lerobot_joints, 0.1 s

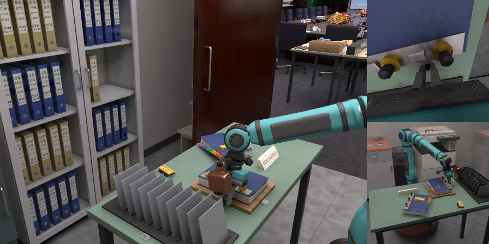R joints -40 -15 123 14 66 -68, 374 329 33, -6 23 -97, -97 -24 0, 13. Base. Camera -248 1011 695, 72 -58 -38, -62 -78 0
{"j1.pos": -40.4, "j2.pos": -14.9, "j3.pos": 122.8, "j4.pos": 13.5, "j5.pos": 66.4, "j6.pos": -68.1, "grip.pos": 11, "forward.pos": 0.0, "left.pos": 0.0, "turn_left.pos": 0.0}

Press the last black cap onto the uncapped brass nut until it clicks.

{"j1.pos": -37.3, "j2.pos": -14.8, "j3.pos": 117.5, "j4.pos": 12.5, "j5.pos": 70.3, "j6.pos": -61.7, "grip.pos": 0, "forward.pos": 0.0, "left.pos": -0.1, "turn_left.pos": 0.0}
